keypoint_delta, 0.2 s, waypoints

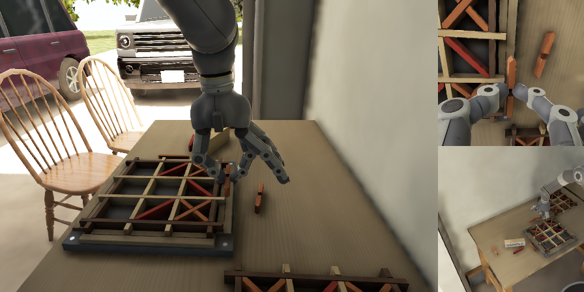R 10 298 477, 9 100 0, 99 -9 -7, 4, tips 0 -16 176, 30 108 169, 0 12 178, -30 109 168. Base. Camera 396, -1 44 90, 100 3 0

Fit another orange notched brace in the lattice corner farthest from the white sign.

R485500498504500500495501501t500503498i500500500m500494498r500500500 B499500500
